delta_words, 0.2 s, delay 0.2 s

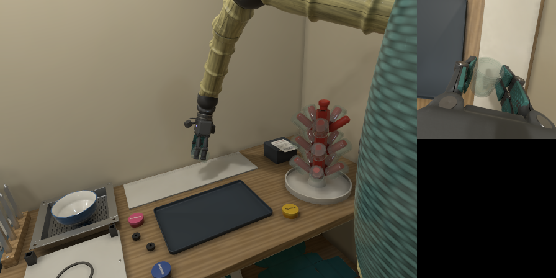R -92 530 1014, -26 95 -18, -24 11 96, 51. Camera 673, -4 42 91, 100 9 0

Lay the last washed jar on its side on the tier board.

R right 37 down 20 away 42 tipaway 4 cw 9 tipright 15 close 10
